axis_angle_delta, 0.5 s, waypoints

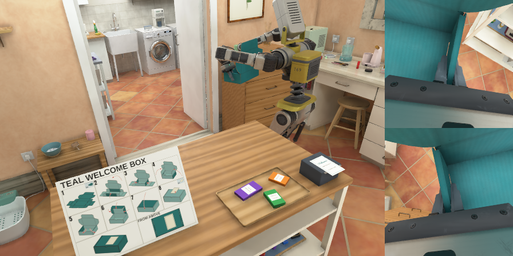R 420 -100 128, -54 -4 -84, -7 100 0, 9. L 409 135 128, -54 -4 -84, -8 100 0, 9. Base. Camera -865 1565 800, 68 -54 -49, -65 -76 -6

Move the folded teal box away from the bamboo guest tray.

right position: 0.0 0.1 0.0; rotation: 0.06 0.66 -0.75 1.4; gripper: 0.0
left position: 0.0 -0.1 0.0; rotation: -0.08 -0.95 -0.30 1.1; gripper: 0.0
base: -11.4 1.3 -13.6
